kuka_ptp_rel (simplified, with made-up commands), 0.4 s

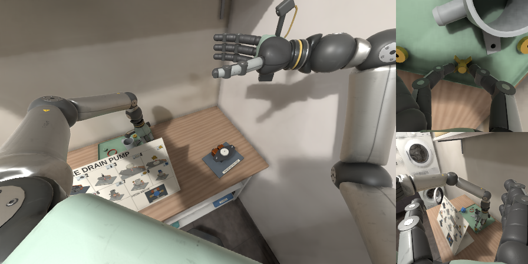R joints 62 14 -18 100 -78 21 160, 474 88 603, -23 97 -7, 97 23 -2, 126, tips 0 -75 145, 23 74 147, 0 74 147, -23 74 147. L joints 76 56 -105 65 -62 4 -22, 541 504 30, 1 0 -100, 54 84 0, 22, tips 0 21 145, 23 -102 129, 0 -19 147, -23 -103 129. Torso joints 837. Base. Camera 130 27 740, 62 21 -76, 32 -95 0

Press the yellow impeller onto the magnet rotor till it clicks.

L: PTP_REL {A1 0.01, A2 -0.05, A3 0.01, A4 -0.04, A5 -0.02, A6 0.00, A7 0.01}
L: GRIP(10.7)
L: SET_thumb({thumb_x 0.0, thumb_y -6.9, thumb_z -0.3})
L: SET_middle({middle_x 0.0, middle_y 6.7, middle_z -0.3})
